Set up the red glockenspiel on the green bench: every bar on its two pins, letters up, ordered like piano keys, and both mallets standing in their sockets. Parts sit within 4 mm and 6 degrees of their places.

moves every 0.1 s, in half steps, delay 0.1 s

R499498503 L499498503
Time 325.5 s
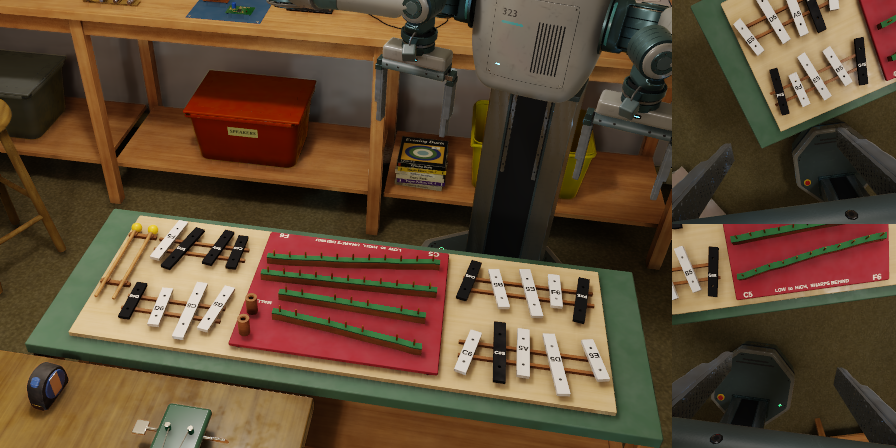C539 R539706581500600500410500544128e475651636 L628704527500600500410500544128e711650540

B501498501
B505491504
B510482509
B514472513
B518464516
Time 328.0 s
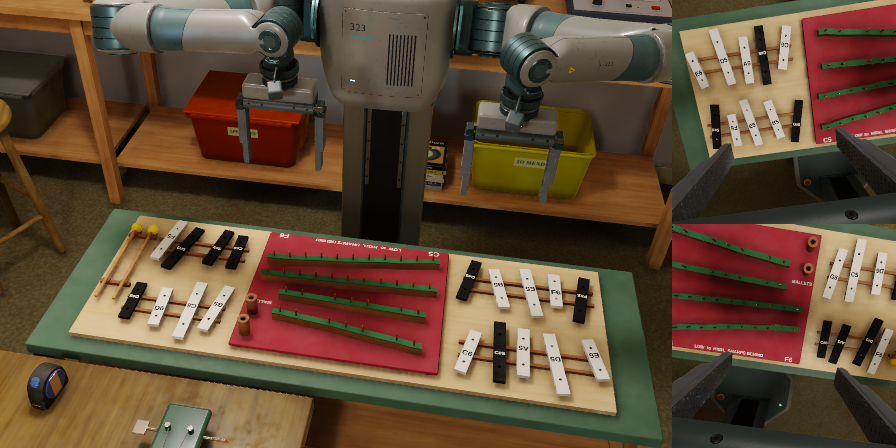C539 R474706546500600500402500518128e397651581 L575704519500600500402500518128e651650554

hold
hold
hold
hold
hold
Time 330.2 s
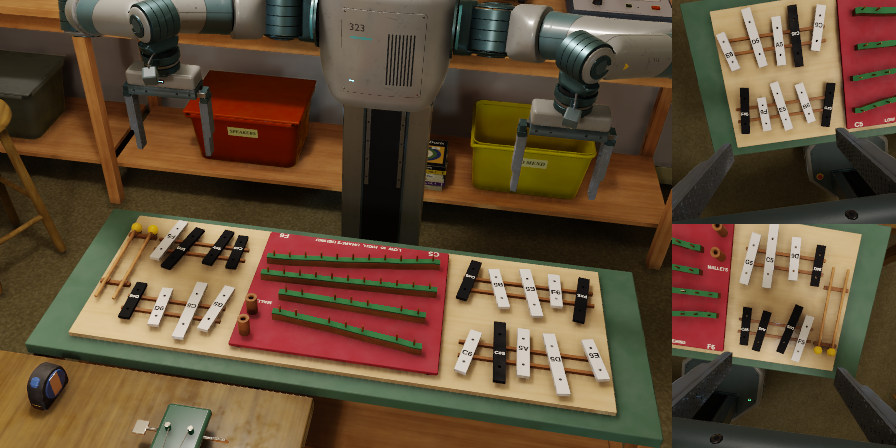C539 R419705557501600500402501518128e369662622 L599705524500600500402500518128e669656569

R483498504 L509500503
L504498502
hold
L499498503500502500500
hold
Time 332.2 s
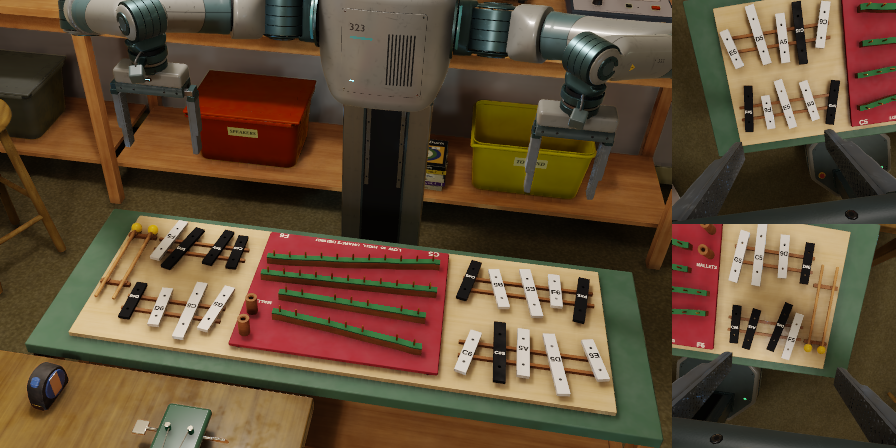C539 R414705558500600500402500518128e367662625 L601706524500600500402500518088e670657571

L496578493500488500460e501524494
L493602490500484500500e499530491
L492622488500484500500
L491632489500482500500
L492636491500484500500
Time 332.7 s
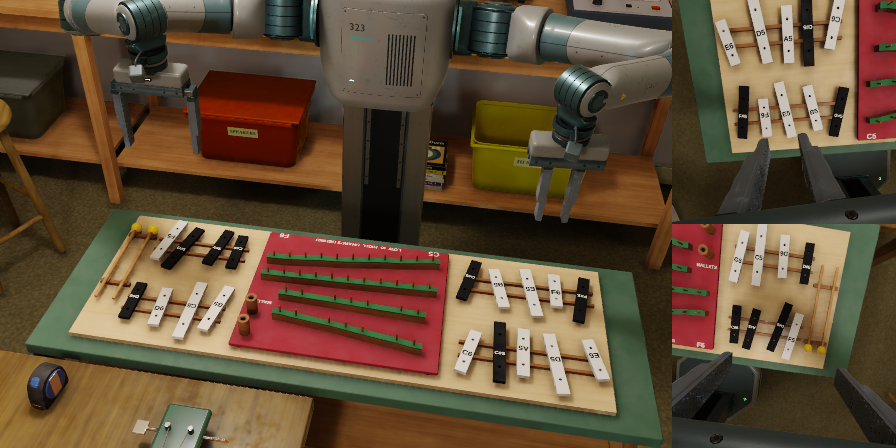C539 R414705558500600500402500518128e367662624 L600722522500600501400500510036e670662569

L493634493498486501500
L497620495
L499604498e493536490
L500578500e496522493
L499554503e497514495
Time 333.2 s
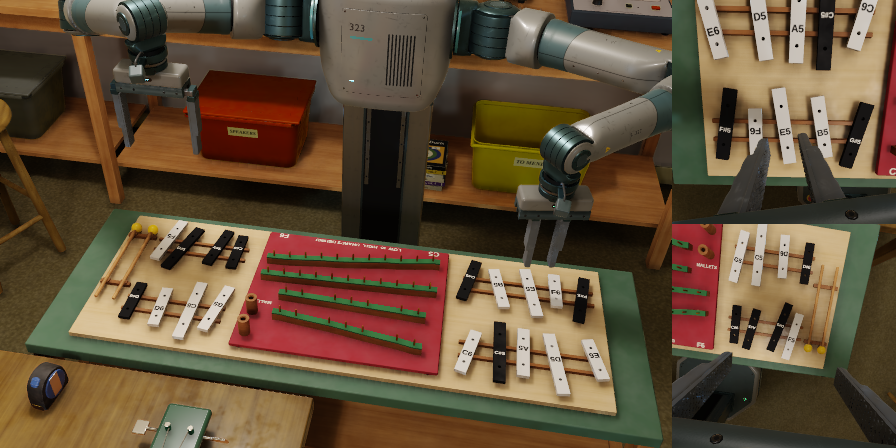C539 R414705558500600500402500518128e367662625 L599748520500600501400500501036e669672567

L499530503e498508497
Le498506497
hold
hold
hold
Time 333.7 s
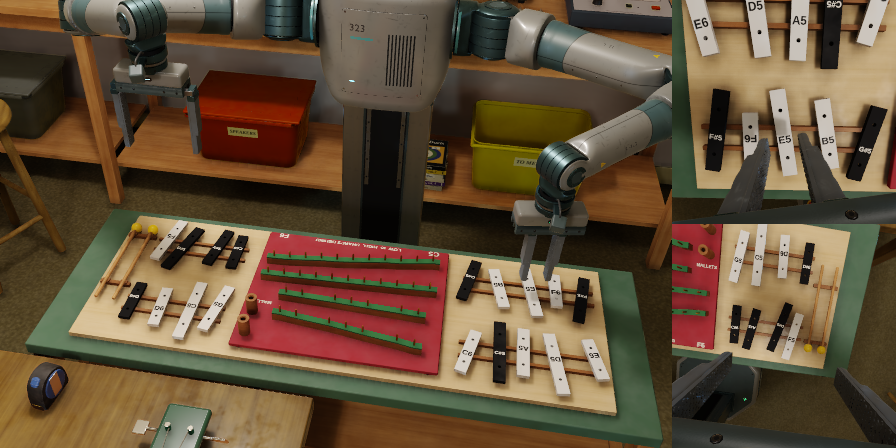C539 R414705558500600500402500518128e367662624 L599756520500600500400500501036e669674567

hold
hold
hold
L501496502
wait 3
L499506503
L499514503
L499524503
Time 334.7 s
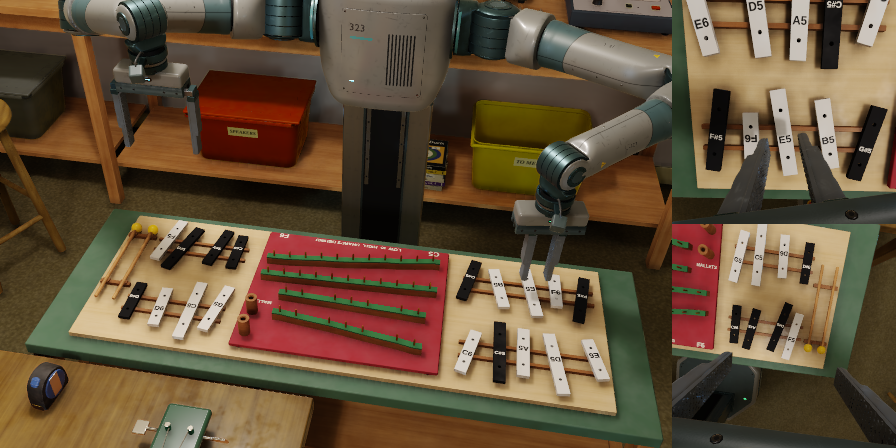C539 R414705558500600500402500518128e367662625 L599755520500600500400500501036e669674567

L501532502
L501536502
L502538503499498498500
L499534503
L499530503
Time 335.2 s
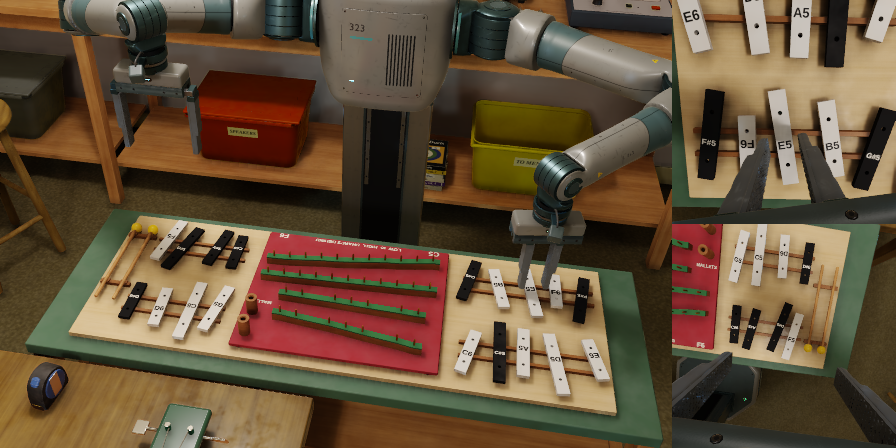C539 R414705558500600500402500518128e367662625 L599762520500600500400500501036e669677566

L499522503500500500500
L501514502
L501508502
hold
hold
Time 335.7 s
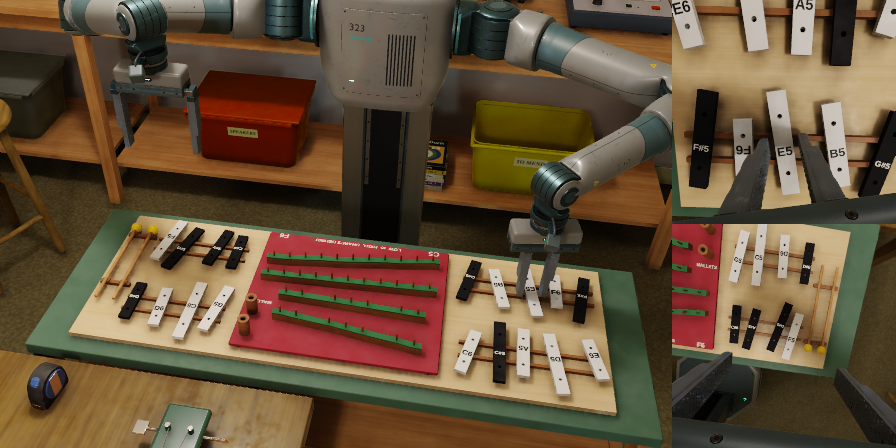C539 R414705558500600500402500518128e367662625 L599767520500600500400500501036e668679565

hold
R501498502500500500460 L501498502500500500464
R504498502500500500460 L501496502
R508498502500502500460 L501488502
R514498500500504500460 L499478503
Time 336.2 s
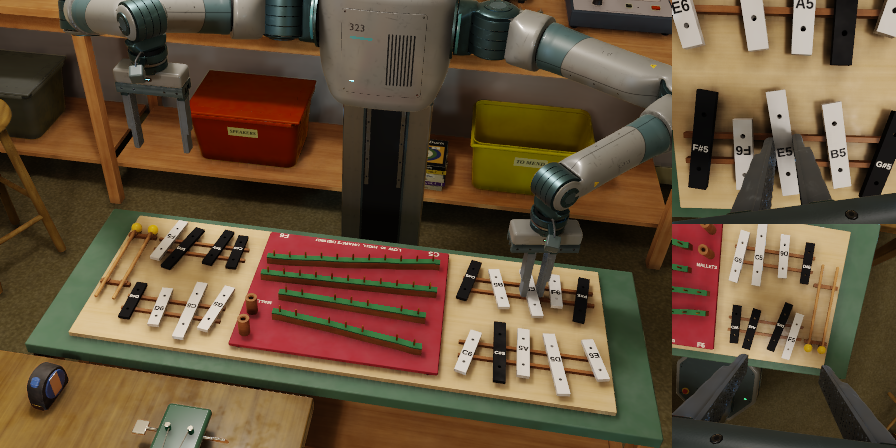C539 R415705558500600500402500518088e367662624 L599767520500600500400500501021e668679565

R522498498500504500460 L498460501
R528498496500506500478 L497444502
R534498494500508500500 L485434503
R537500495498508501500 L466432506500502500500
R539502494498508501500 L431442511500506500500e461468458
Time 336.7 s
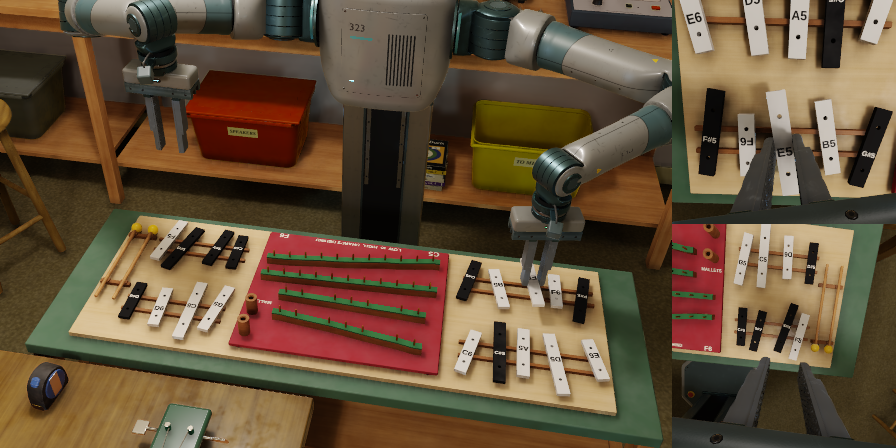C539 R420705557500600500402500522036e369662621 L598758520500600500400500501021e668676566

R539510494500508500500e510492475 L395454515500508500500
R539528494500508500500 L363472520500510500500
R537552495500508500500 L342486524502512499500
R537578495500508500500 L327494526501514502500
R537602495499508498500 L322498527501514502500
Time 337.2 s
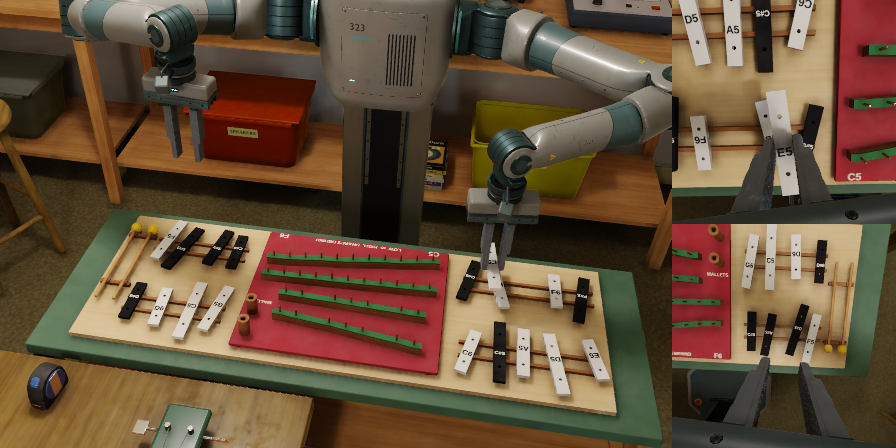C539 R428711555499600500404499528036e371661616 L574751523501600500400501507021e655671553

R537620495499508498500 L322500527499514503500e351498413
R536632496499508498500e505552478 L332502527499512503500
R532636498 L356504524499510503500
R528632499499504498500 L386506519501508502500
R520620501 L425510513501506502500
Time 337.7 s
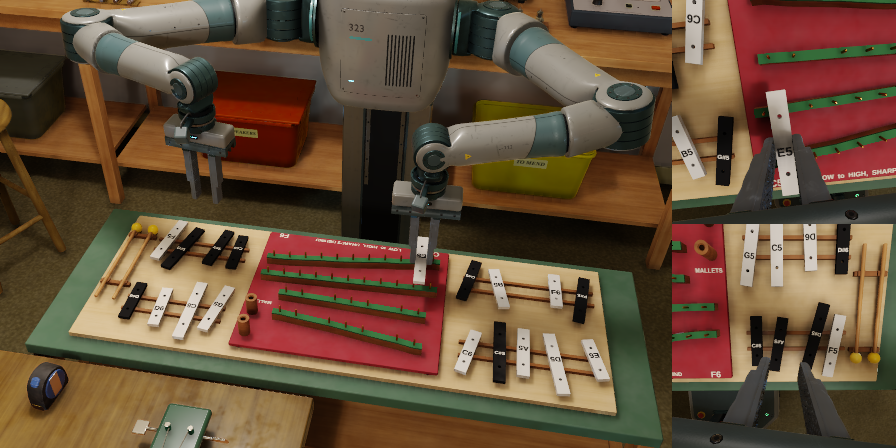C539 R434736554500600500405499532036e372670611 L540752528501600500401501516021e626671536

R513604501500502500500 L455510508
R506578501 L480508506498502501500
R504554502 L493506504
R503528501
R504512502
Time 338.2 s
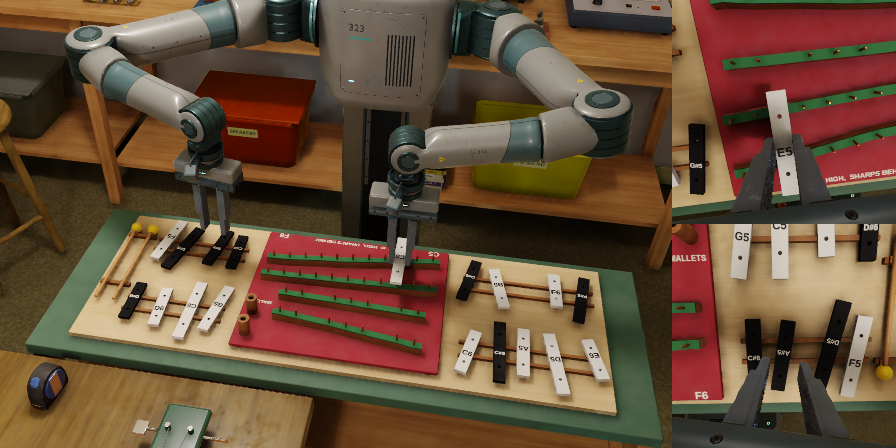C539 R436755554500600501406499533036e372680609 L532754529500600500402500518021e616672532

hold
hold
R501498502
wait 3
L503498501
hold
hold
R501506502498500501495 L503502501
R501514502 L503508501
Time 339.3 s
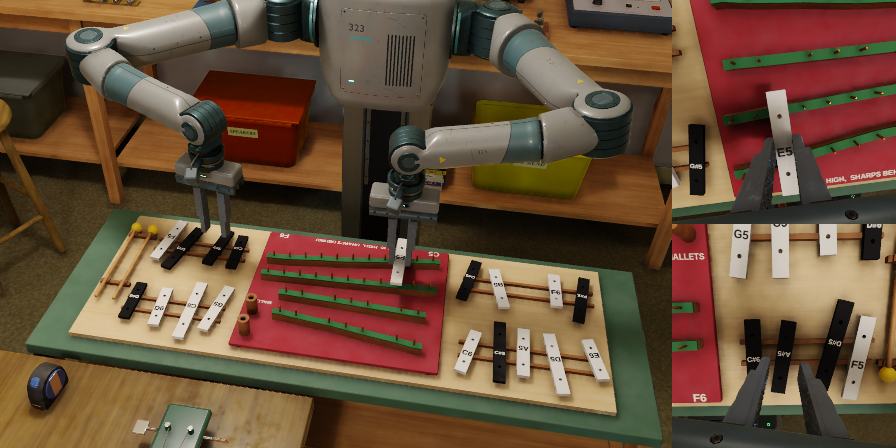C539 R436756554500600500406500533036e372681609 L532754529500600500402500518021e616673532

R503524501 L503514501
R504530502500502500500e501512497 L503520501
R504536502e502514496 L503522501
R503536501e501512497 L503522501
R501534502 L503520501
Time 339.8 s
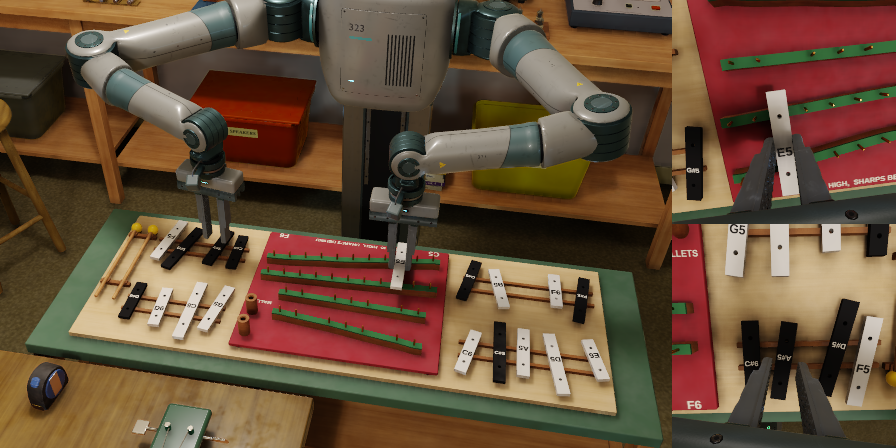C539 R436761554500600500406500534031e373683609 L532757529500600500402500518021e616675532

R501530502 L503518501
R503522501 L501512502
R503514501 L502508503
hold
R501502502
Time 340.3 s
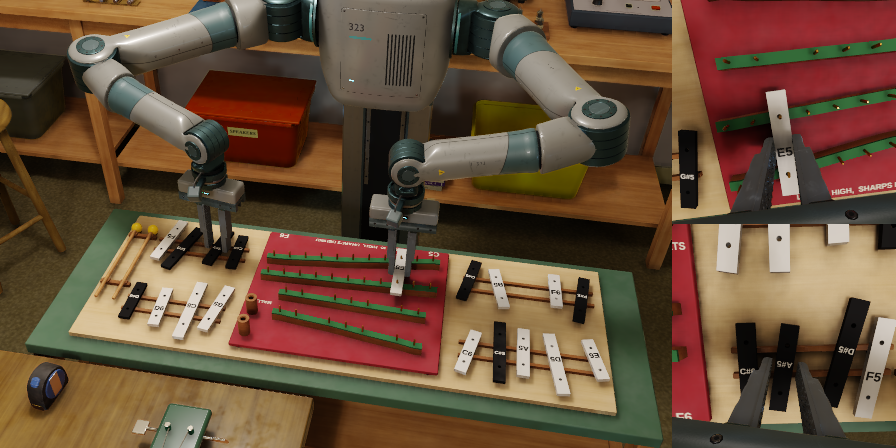C539 R436767554500600500406500534031e373685609 L532761529500600500402500518021e616677532

hold
hold
hold
R501498502500500500470 L503500501501500502514
hold
hold
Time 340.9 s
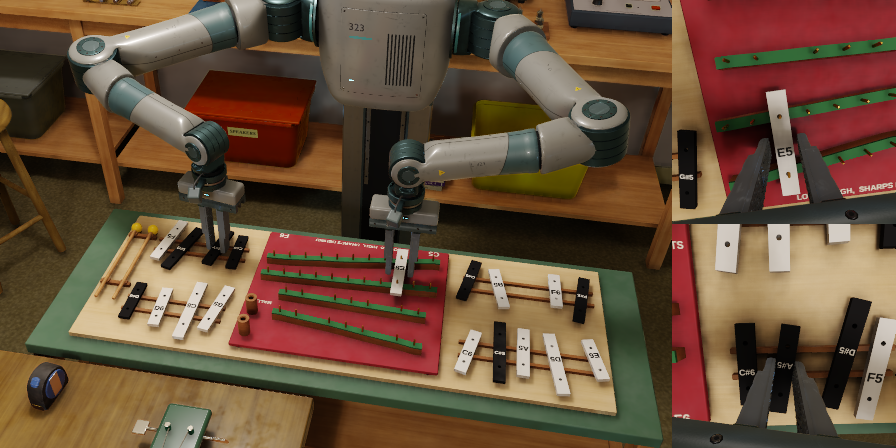C539 R436767554500600500406500534022e373686609 L532761529500600500402500518035e616677532

L501498502
R504492502 L501494502
R504484502 L501486502
R503468501 L501474502
R501452502 L501460502
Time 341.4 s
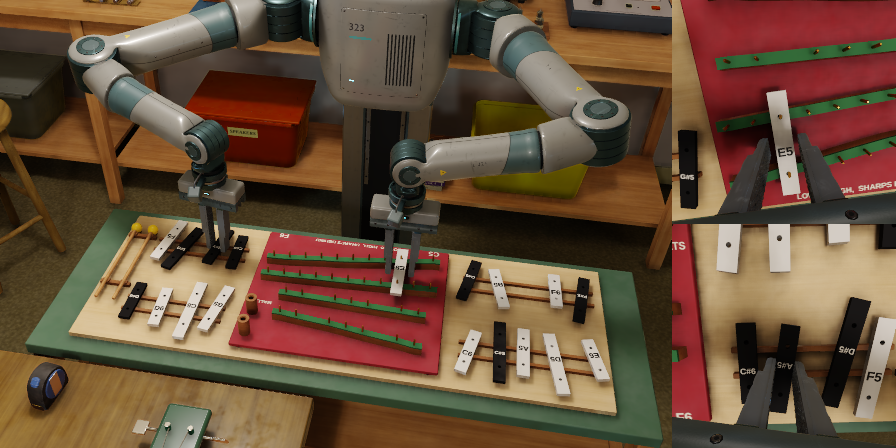C539 R436766554500600500406500534021e373685609 L532760529500600501402499518035e616677532

R506438498500506500500 L509456499
R515430493500516500500 L517460494
R529434482500534500500 L536472482500498500500
R545446466500558500500 L558482468500494500500
R560464452500580500500e542484428 L581492452500492500500e568494525
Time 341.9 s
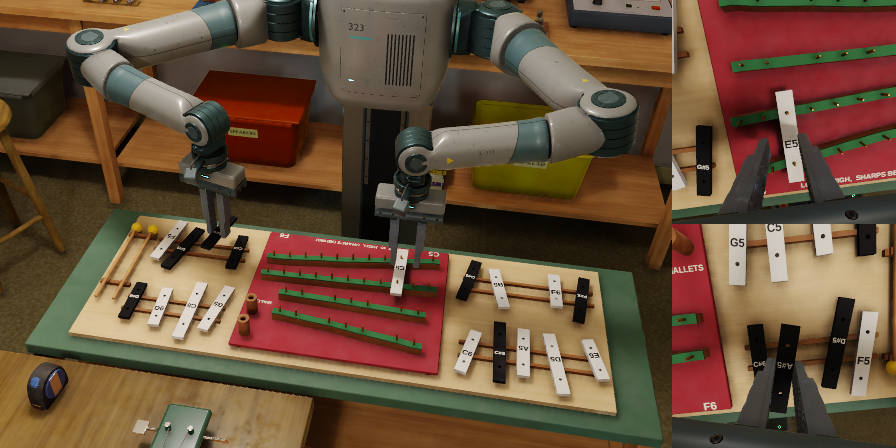C539 R439754552500600500411500545021e374681607 L535753527500600500402500517035e619673533

R575480440500600500500e555490412 L601498442500492500500e580496532
R585490433500612500500 L612500435500492500500e586496537
R590494430497620499500 L618500431500492500500
R589496428497622499500 L620500432500490500500
R589498428497624499500 L620498432499490498500
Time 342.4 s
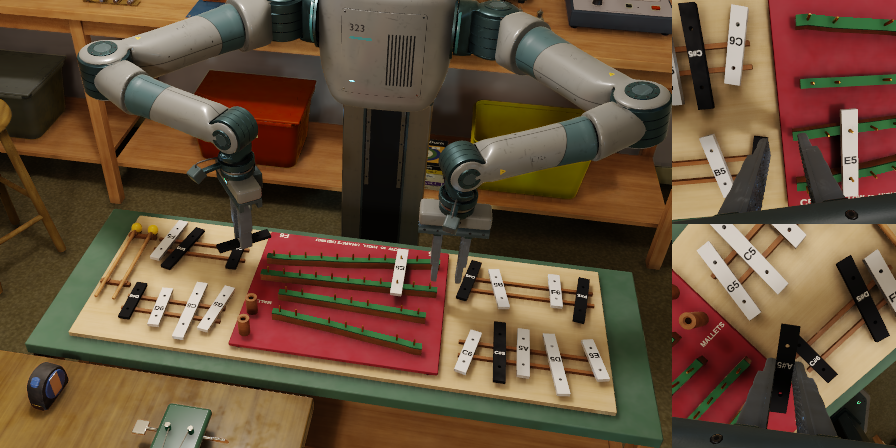C539 R454751539500600500463500593021e384679591 L556753514499600501401499512035e635672539

R589498428499624498500e585504414 L620498432499490498500
R591498427499624498500 L619498430499492498500
R591498427497624499500 L621500429499492498500
R589498428498624501500 L621500429497490499500
R589498428498624501500 L620500432497490499500e536504527
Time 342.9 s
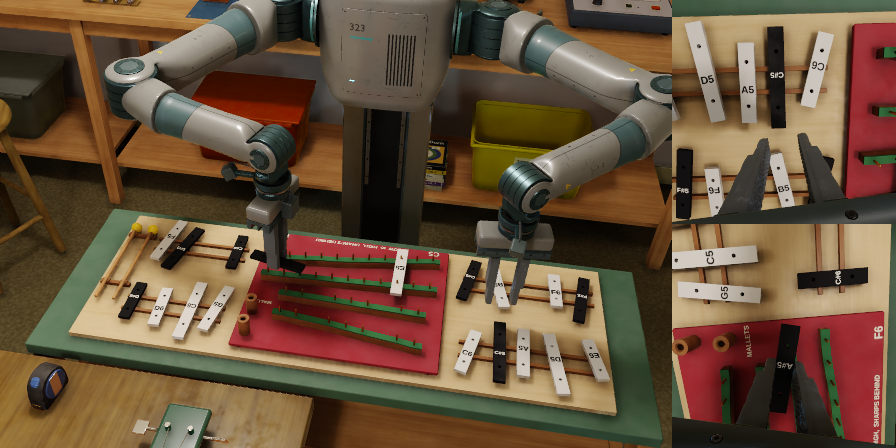C539 R472751524500600500548500588021e401680574 L580753499499600501400499505035e648673548

R589496428499624498500 L619498430498490501500e529500522
R588498429497622499500 L618498431500490500500
R584500431497618499500 L618498431499492498500
R575502440497606499500 L612500435499492498500
R563506450497590499500 L602502441499492498500
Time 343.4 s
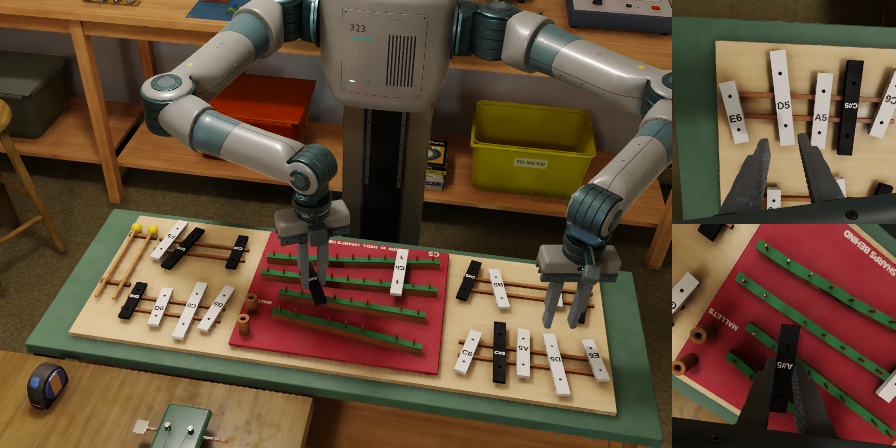C539 R490751509500600501598500522021e420681561 L605753485499600501400499499035e655674553

R545508464497566499500 L584506453
R528510477499542498500 L561510465499494498500
R514508489500524500500 L536512479
R503506498 L518512488
R501504502
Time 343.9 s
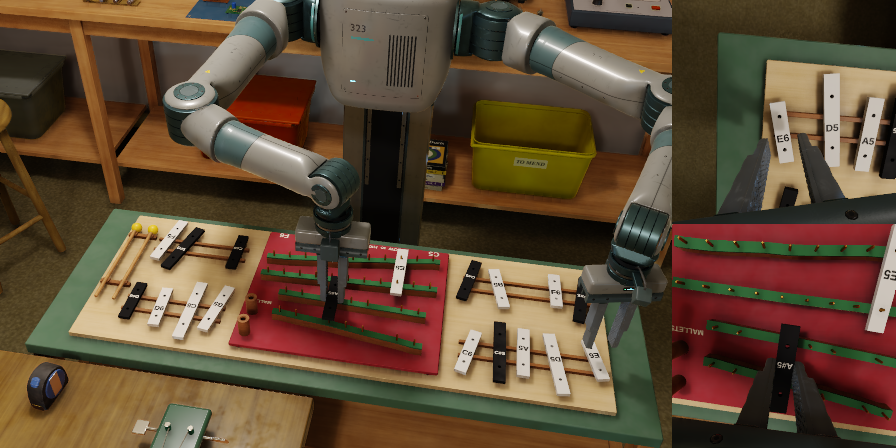C539 R498753502500600500599500483021e431683556 L620755476499600501400499494035e656676553

R499502503
hold
L498498504
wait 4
L497496502
R495496503 L495496503
hold
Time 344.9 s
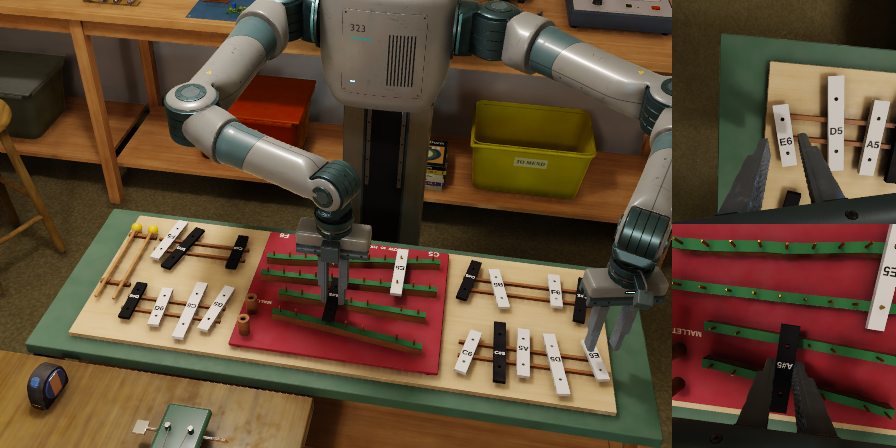C539 R498754502500600500598500482021e432683556 L620756476499600501400499494035e655677553

hold
hold
R499498503
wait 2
R499502503 L498502504e496500493
R499508503 L498510504e494502494
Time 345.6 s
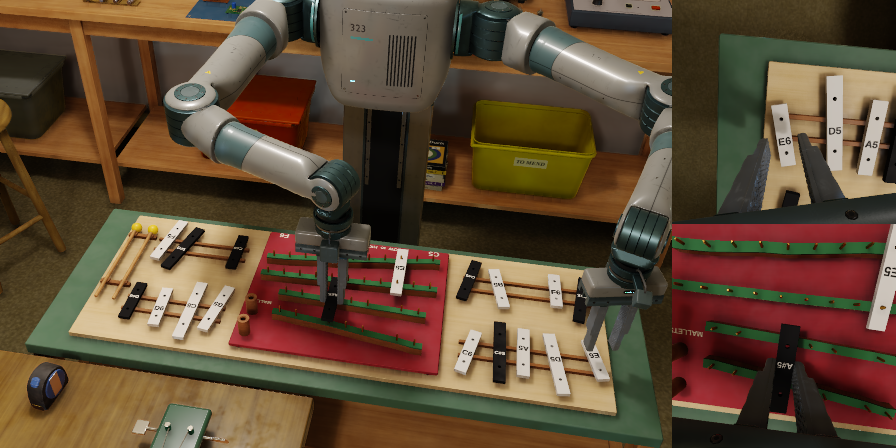C539 R498754502500600500598500482021e432683556 L620756476499600501400499494035e655677553

R499514503 L498520504e492508495
R499520503 L498528504499500498500e494510494
R499522503e504510500 L499532503
R498524504 L499532506
R497520502 L499528503
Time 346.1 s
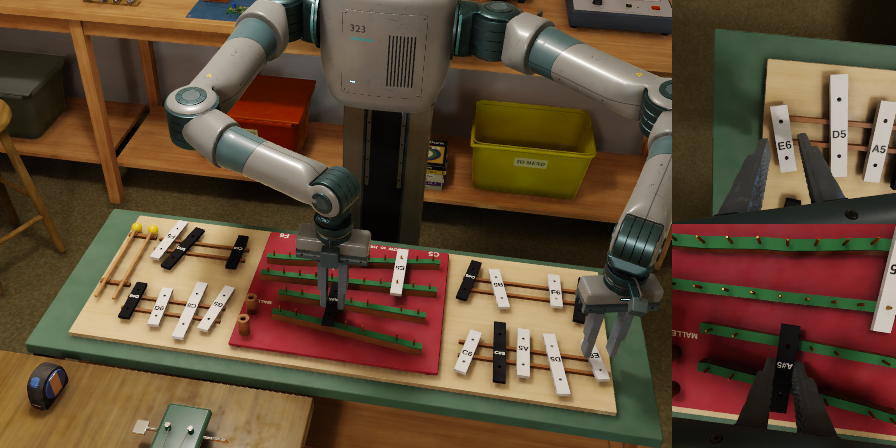C539 R498758502500600500598500482021e432685556 L620762476500600500400500494035e655678552

R499518503 L500528504
R498514501 L499522503
R499510503 L499514503
L497506502
hold
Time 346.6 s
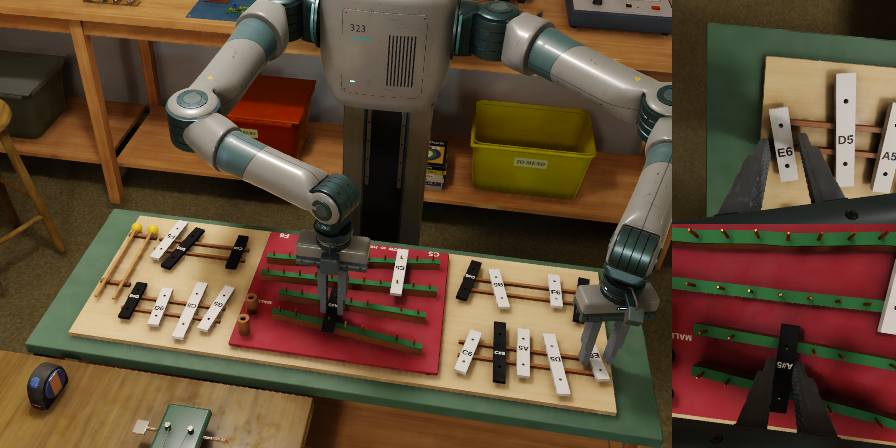C539 R498761502500600500598500482021e432687556 L620767476500600500400500494035e654680552

hold
hold
R498500501500500500514 L499498503498500501465
hold
hold
hold
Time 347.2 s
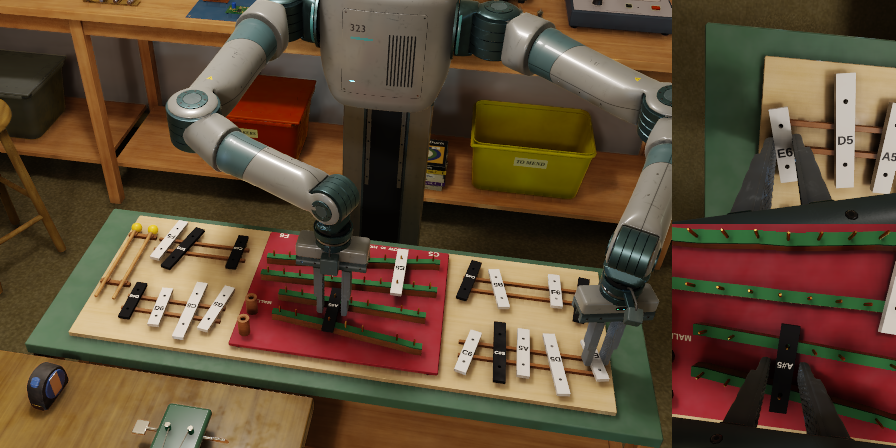C539 R498761502500600500598500482035e432687556 L620767476500600500400500494021e655680552

L499496503
R498490504 L499488503
R498480504 L499478503
R498466504 L498460501
R498456504 L495444503
R493456507 L485432507
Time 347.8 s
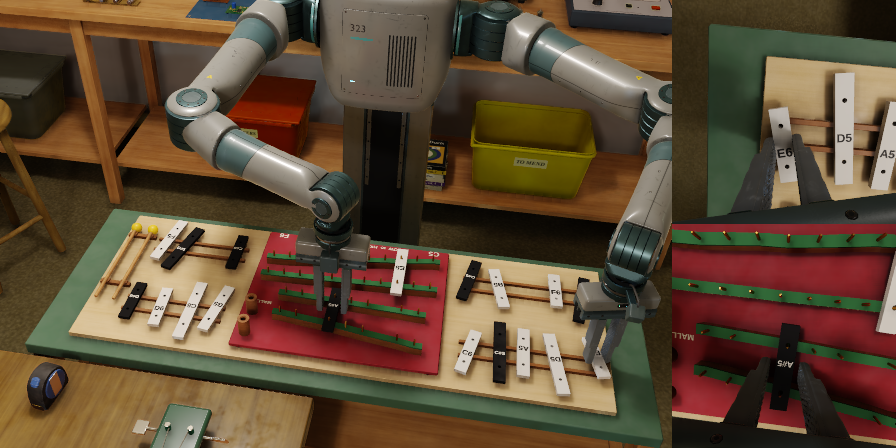C539 R498759502500600500598500482035e432686556 L620765476500600500400500494021e655679553

R486462511 L473430513
R469476522 L446438523502502499500
R451486531500502500500 L416452535502504499500
R430494543500504500500 L382470550502506499500e471482478
R413496554500504500500 L355484560500508500500e462486470
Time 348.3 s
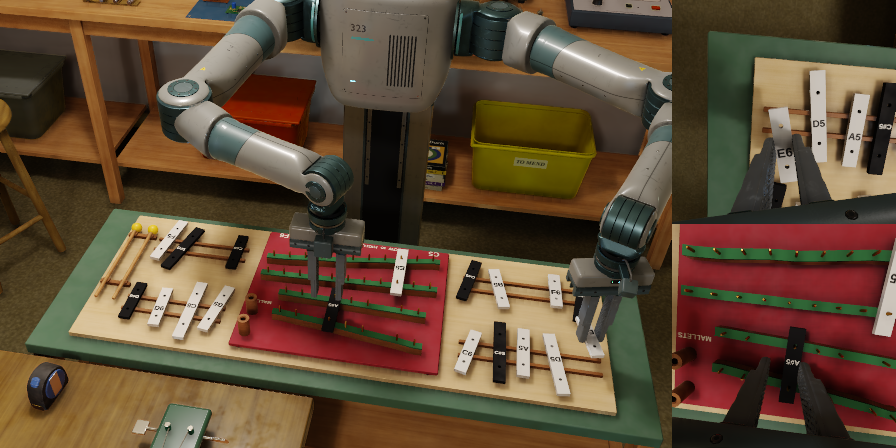C539 R494753505500600500598500482035e427682558 L613753479500600500400500495021e655674553

R403498563500504500500 L339492568500508500500e449492462
R399498568500506500500 L330496572500508500500e439494456
R397500569500506500500 L325496572501508502500e424500449
R395498570502506499500 L324498573501508502500e412500445
R395498570502506499500 L324498573501508502500e402498444
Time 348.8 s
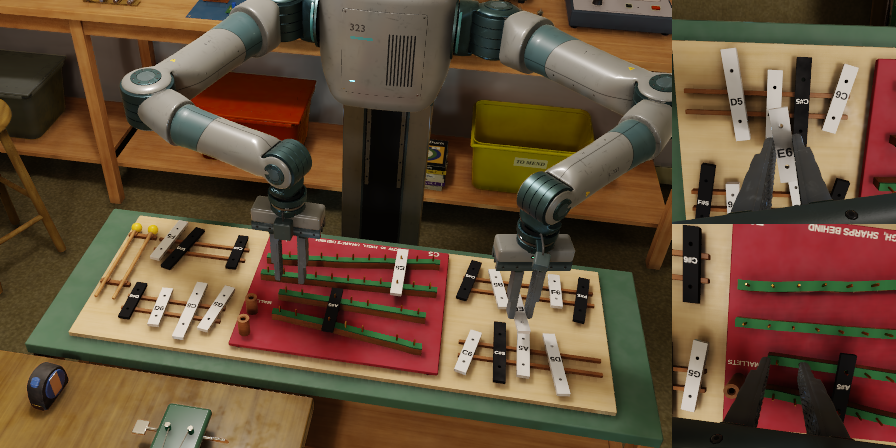C539 R475752516500600499598500479035e408682568 L581751492501600499400501500021e646672546

R395498570 L323498576501508502500e393498445
R395500570501506502500 L325498575501508502500e379500445
R395498570501506502500 L325498575501510502500e372500449
R395498570501506502500 L325498572500510500500e360502452
R395500570 L325498575500510500500e352502460
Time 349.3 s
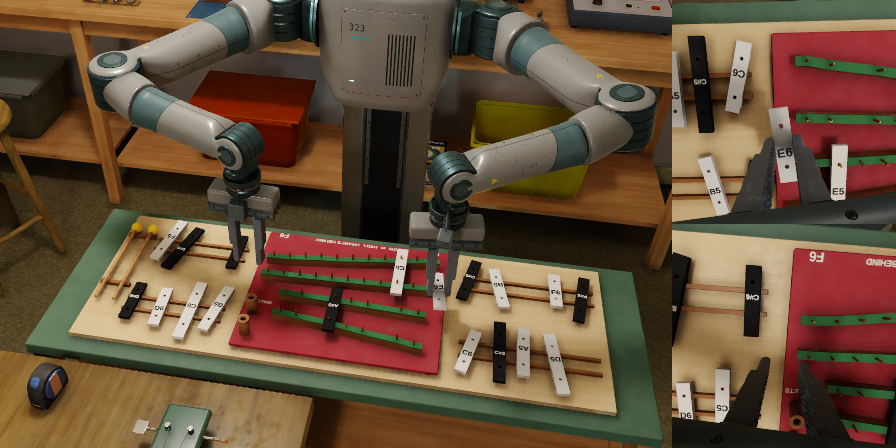C539 R454752530500600499597500475035e389681585 L545751506500600500400500506021e624671535

R395498570502504499500 L324498573500508500500e348504467
R397500569502506499500 L326498574499508503500e337506476
R397496569 L326498574499508503500e337504486
R399498568501506502500 L328498573499508503500
R400496567501506502500 L336498570501508502500
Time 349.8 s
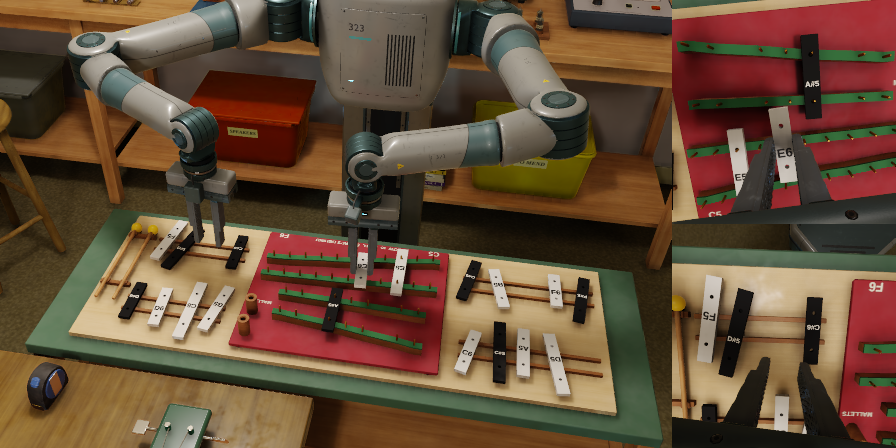C539 R432753544501600500596499471035e374681606 L509751521501600500401501512021e593671528

R404498565501506502500 L349502564500508500500
R414500558 L373506554
R425504550501504502500 L401508542499504503500
R446508537 L435508528e433506515
R464512526 L465510516499502503500e459504510
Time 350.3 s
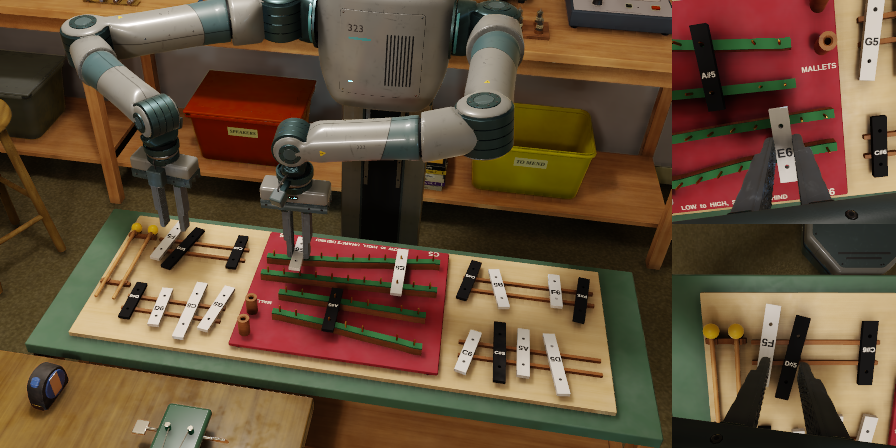C539 R413753556500600500595500468035e366681627 L479752533501600500401501517021e563673531

R483512514e496498519 L487508509e478506507
R493510507 L496506505
R498506504
hold
hold
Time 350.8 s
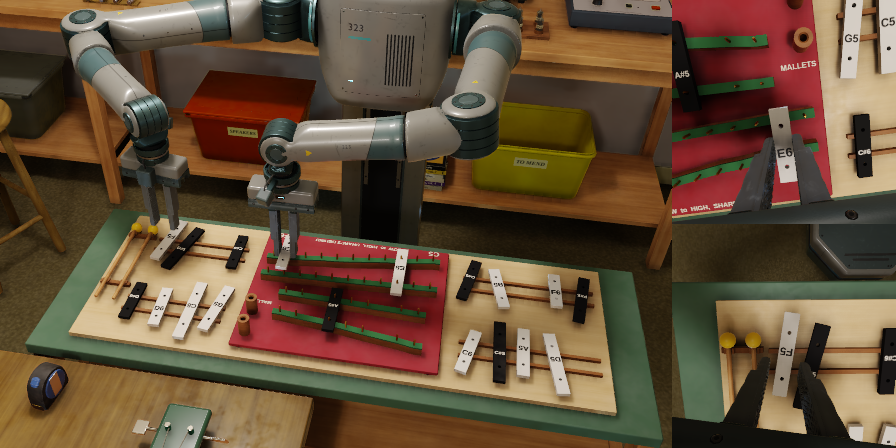C539 R408756559500600500594500467035e364681632 L474754535500600500402500518021e559674532

hold
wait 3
R506496501 L506500501
R507496500 L507500500
hold
hold
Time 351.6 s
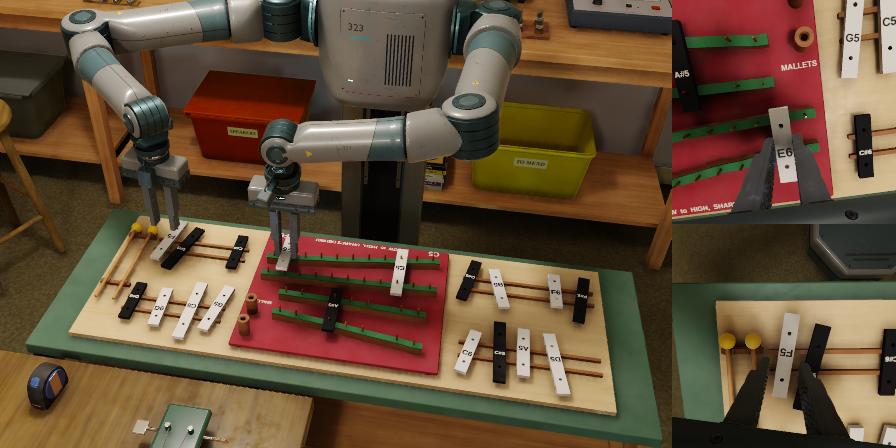C539 R408756559500600500594500467035e364681632 L475754535500600500402500518021e559674532

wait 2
R502504503500500500494 L501502502
R502514503 L501506502
R503524505499502498500 L501512502
R503532505 L500516500
R503536505 L500520500
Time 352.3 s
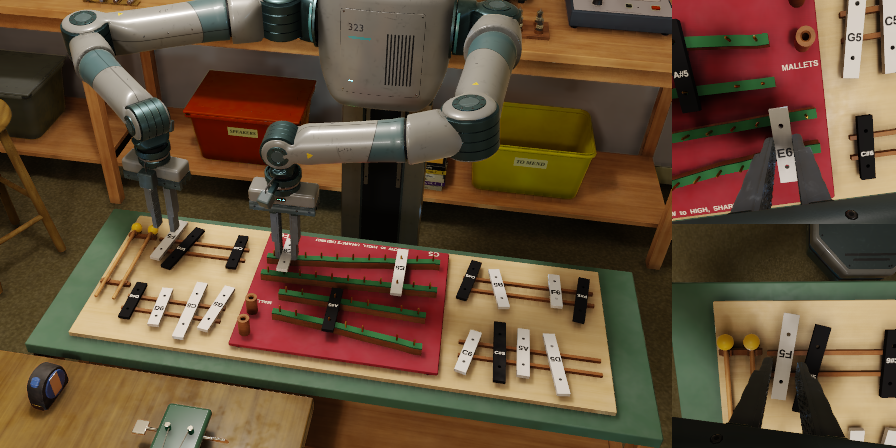C539 R409758559500600500594500467029e365681631 L475755534500600500402500518021e559675532

R503536505 L500520500
R504532502498500501500 L501518502
R504528502 L503516501
R503520501 L503512501
R501514502 L503508501
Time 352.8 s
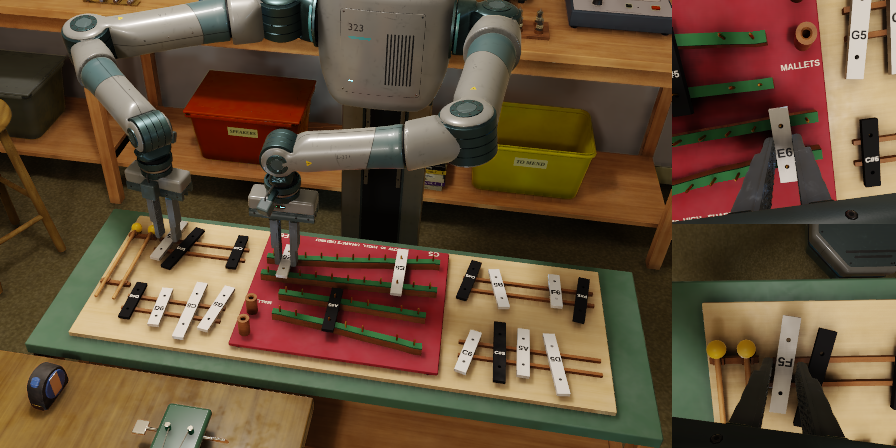C539 R409765560500600500594500466029e365684632 L474759534500600500402500518021e558678532

R501508502
L502500503
hold
hold
hold
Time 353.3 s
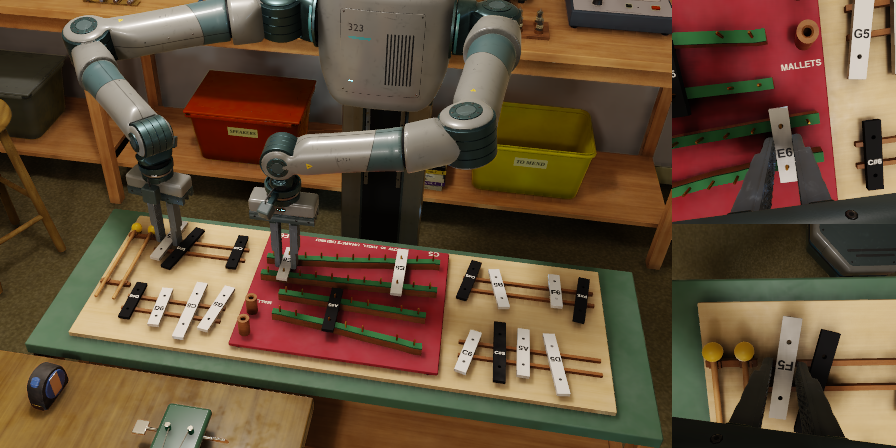C539 R409767560500600500594500466029e365685632 L474761534500600500402500518021e558679532

R503496501500500500471 L503498501500500500514
hold
hold
hold
L502496503
R501488502 L502490503
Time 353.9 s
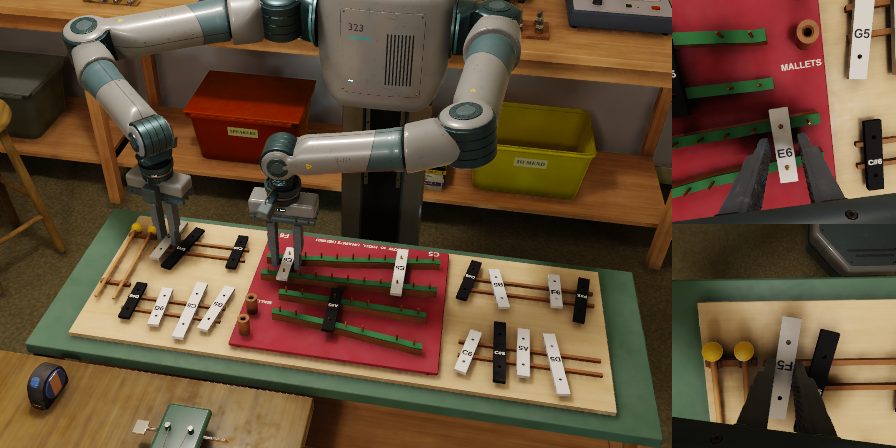C539 R409767560500600500594500466021e365685631 L474761534500600500402500518035e558679532

R501478502 L501480502
R504458502 L503466501
R506444501 L504458500
R518432498 L514458496500502500500
R533430493 L526464488
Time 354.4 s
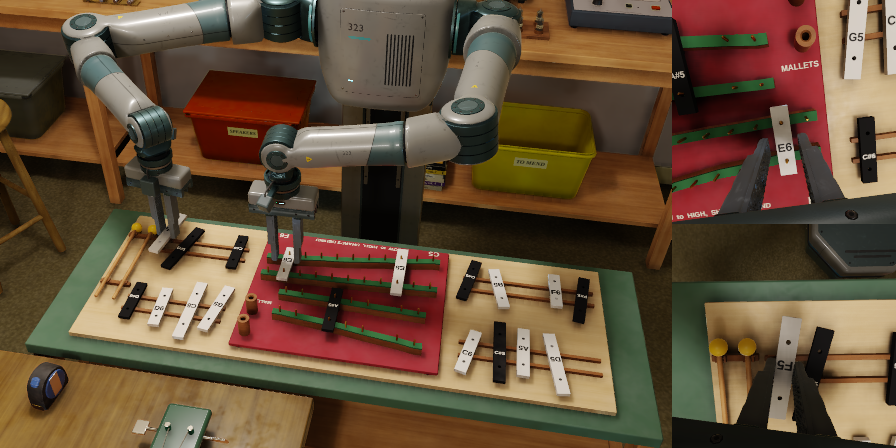C539 R409761560500600499594500466021e364683632 L475756534500600500402500518035e559676532

R566440484501498502500e515484445 L548476474500504500500e542482492
R597456478501496502500e523486418 L569488460500506500500
R627472468501494502500e537494391 L591496446500508500500
R648486464500494500500e552502371 L606498436500508500500
R660494461500492500500e563506362 L615498431500510500500
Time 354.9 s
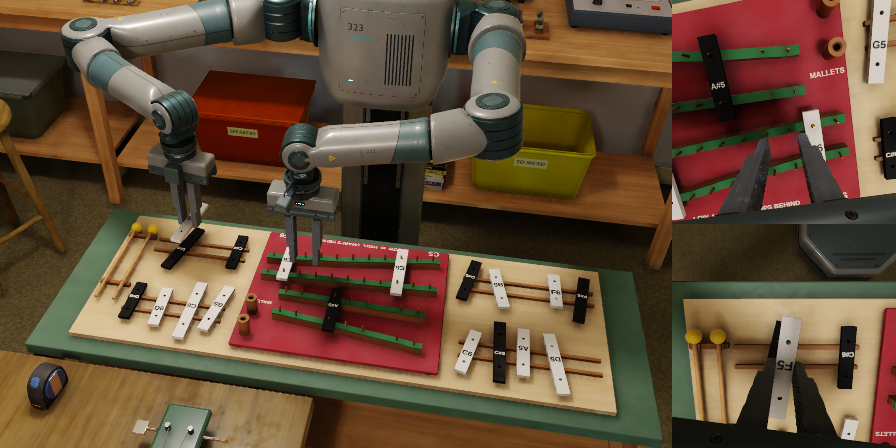C539 R425751555499600500595500468021e368680621 L486752527500600500402500522035e569673530

R666498462e575506359 L619498430500510500500
R668498461499492498500e590506356 L621498429500510500500
R669498460e603506357 L622498431500510500500
R669498460500492500500 L621500429500508500500
R669496460500494500500 L621498429500508500500
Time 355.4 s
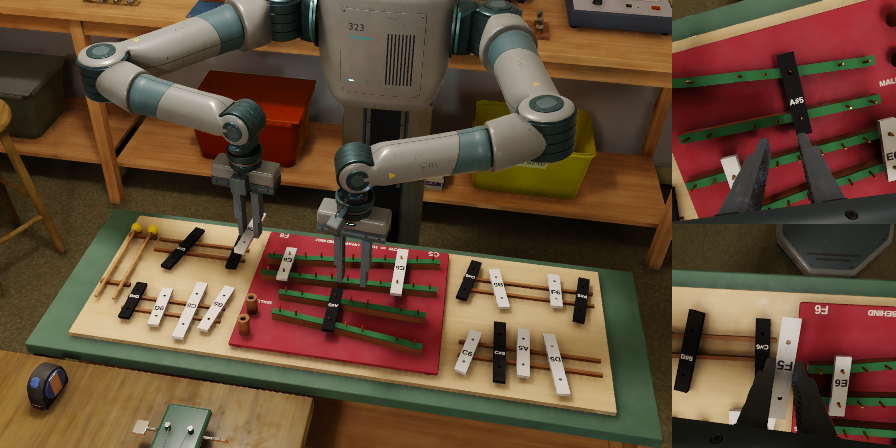C539 R459752547499600500596501473021e383681592 L510753512500600500404500528035e591673528

R669496460500492500500 L621498429500510500500e591500512
R668498461499494498500 L621498429500510500500
R668498461499492498500 L621498429499510498500
R665500460 L619498430499510498500
R662500460499494498500 L619498430499510498500
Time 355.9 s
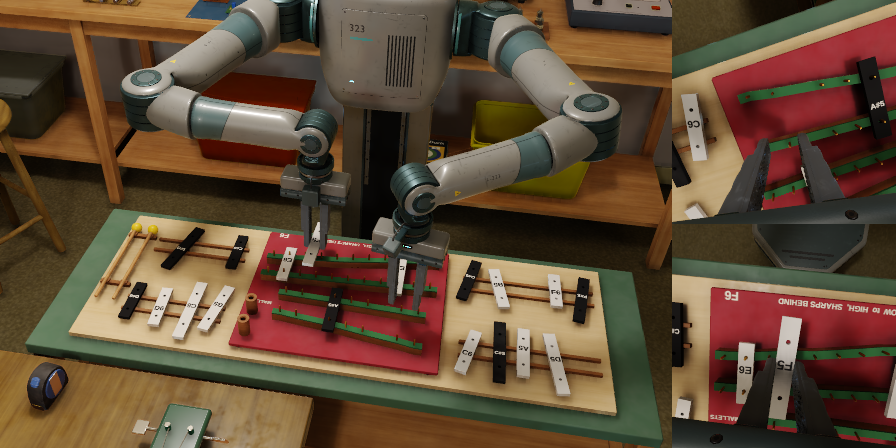C539 R493751538499600500598501478021e410682567 L534752497500600501406499535035e610673531

R654502462499494498500 L616498430498510501500e561506518
R632506469499494498500 L608502435498508501500e550506515
R606508477 L596504443498506501500e539504513
R570510486497496499500e568504480 L573510458499506498500
R540510491 L548512471
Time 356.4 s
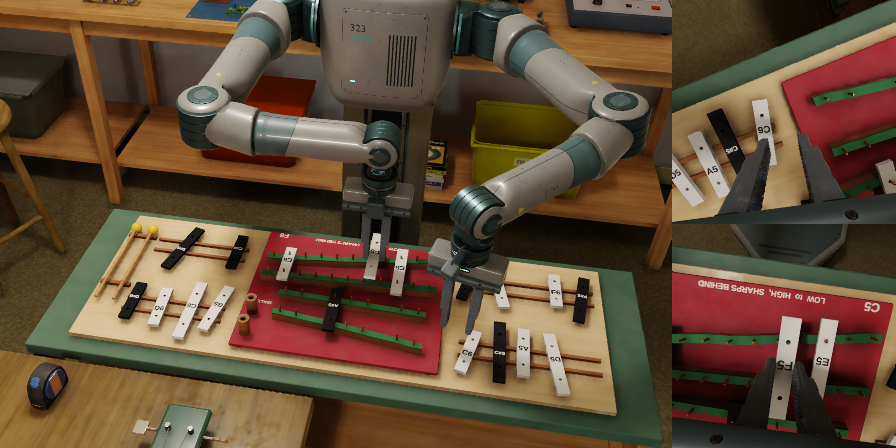C539 R521753531499600501598501481021e438684554 L557753483499600500409499540035e624674535

R517508496 L526510485
R504506500 L513510494
hold
R499500503
hold
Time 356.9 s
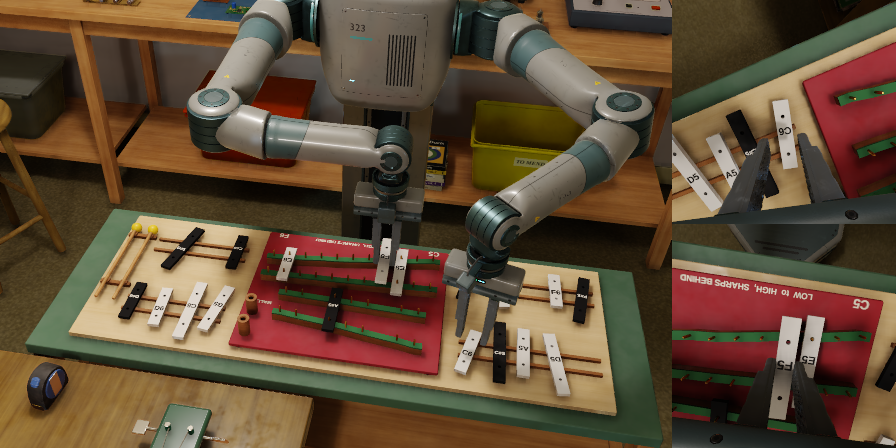C539 R524754530499600500598501482021e443684553 L562756480500600500409500542035e626675535

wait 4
R497498502 L495498503
R494498502 L492498503
hold
R495498503
hold
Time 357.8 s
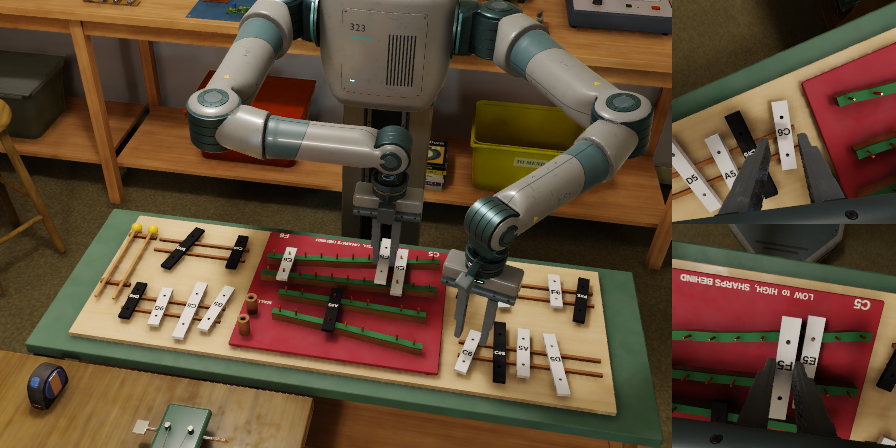C539 R524755530499600500598501482021e443684553 L561756480500600500409500542035e625675535

hold
hold
R498500501 L500504504
R498504501 L500512504
R499508503 L500522504
R499512503 L500530504
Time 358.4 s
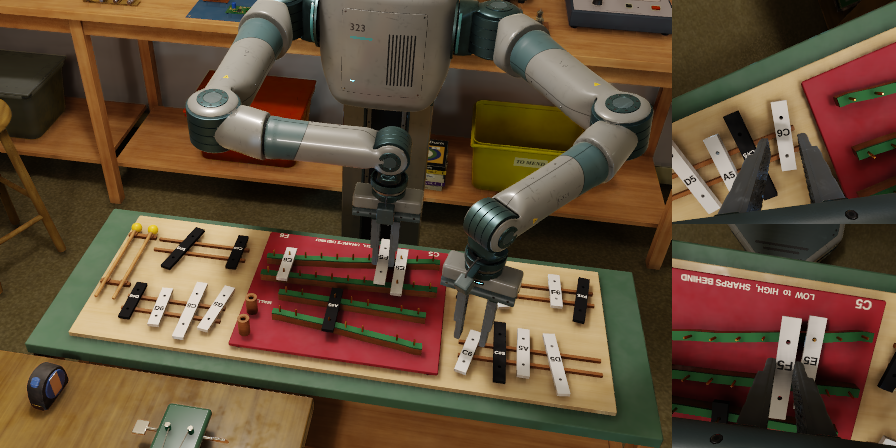C539 R524755530499600500598501482021e442684553 L561757480500600500409500542035e626675535

R499512503 L500534507
R499514503499502498500 L500534507
R499512503 L499532506
R499510503 L499528503
R498508501 L498520501
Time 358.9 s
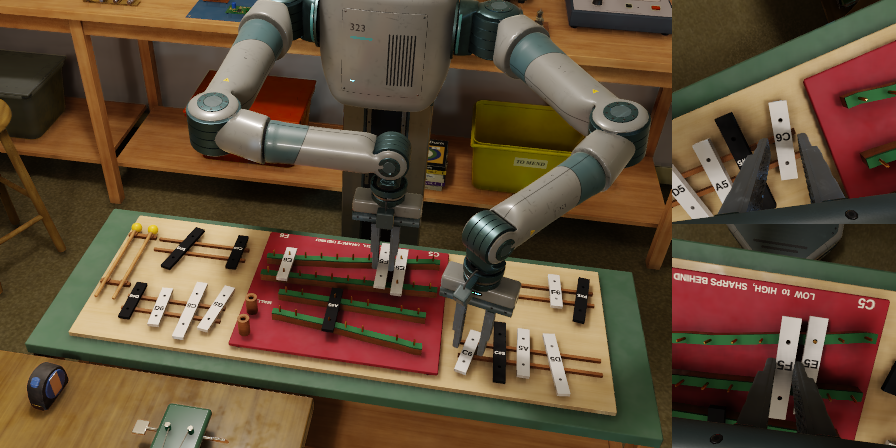C539 R524758530500600499598500482021e442686553 L562764481500600500409500542035e626679535

L499514503
hold
R498500504
hold
hold
